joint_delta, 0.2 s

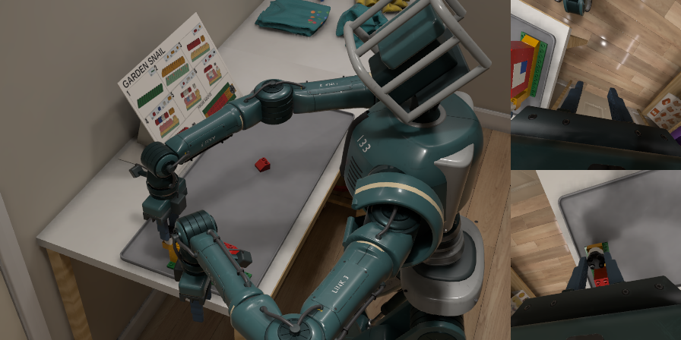R joints 86 -15 -92 40 -92 87 -114, 530 102 102, 0 -1 -100, -19 -98 1, 30. L joints 95 73 -96 120 90 -88 -131, 381 315 140, 0 1 -100, -4 100 1, 46. Torso joints 356. Base. Camera 73 1073 1188, 19 -73 -65, -97 -25 -1

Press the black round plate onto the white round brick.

R493496496492498494497488 L500499500498500500499500 B500500500
